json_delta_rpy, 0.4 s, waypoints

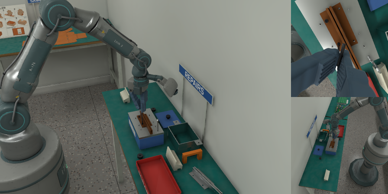R 534 157 172, -1 -1 -100, 83 -55 0, 3. Base. Camera 438 -901 898, 9 84 -53, 99 -13 -3

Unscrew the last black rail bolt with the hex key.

{"arm": {"position": {"x": 0.8, "y": 0.6, "z": -3.8}, "rotation": {"roll": 0.0, "pitch": 0.0, "yaw": -0.4}, "grip": 0.00}}
